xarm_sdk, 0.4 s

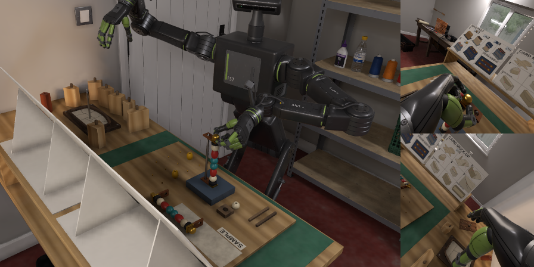R 418 -365 402, 0 0 -100, 100 0 0, 96, tips 15 -12 123, 21 106 124, 4 106 125, -13 107 122, -28 104 102. L 507 158 221, 62 -65 -43, -73 -69 -1, 17, tips 17 -24 107, 17 -70 108, 6 -44 74, -10 -40 66, -22 -39 60. Base. Camera 1345 712 817, -70 -51 -50, -61 79 5
right.set_servo_cartesian([417.7, -364.8, 401.5, -179.9, 0.0, 90.0])
right.set_gripper_position(850)
right.move_thumb(15.0, -12.0, 123.1)
right.move_index(21.1, 105.6, 124.2)
right.move_middle(3.9, 106.3, 125.3)
right.move_ring(-12.5, 106.7, 121.6)
right.move_little(-28.1, 104.4, 102.2)
left.set_servo_cartesian([506.7, 158.4, 220.5, -178.5, -64.5, -48.0])
left.set_gripper_position(154)
left.move_thumb(17.1, -24.2, 106.9)
left.move_index(16.9, -69.8, 107.6)
left.move_middle(6.3, -43.5, 73.9)
left.move_ring(-9.9, -40.3, 66.0)
left.move_little(-21.6, -38.8, 59.8)
base.move(0.0, 0.0, 0.0)

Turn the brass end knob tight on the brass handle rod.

right.set_servo_cartesian([417.4, -364.5, 401.7, -179.9, 0.0, 90.0])
left.set_servo_cartesian([507.1, 158.2, 219.6, -178.4, -64.4, -47.8])
left.set_gripper_position(109)
left.move_thumb(17.1, -29.2, 105.9)
left.move_index(16.9, -64.8, 107.6)
left.move_middle(6.3, -43.4, 73.4)
left.move_ring(-9.9, -40.3, 66.1)
left.move_little(-20.6, -38.9, 59.8)
base.move(0.2, 0.1, 0.0)
